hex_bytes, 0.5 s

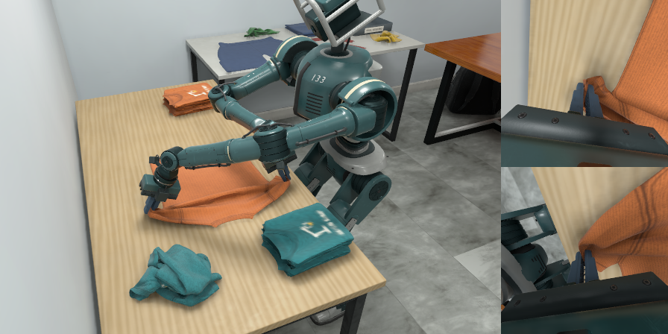R 122 813 1100, 32 94 12, -88 35 -33, 4. L -318 815 936, -46 88 -5, 82 45 34, 6. Base. Camera 1619, 0 57 82, 100 0 0

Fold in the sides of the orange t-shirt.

8018597FC7EF7FE805A287F78567FA7F07FF7FAA25800800800
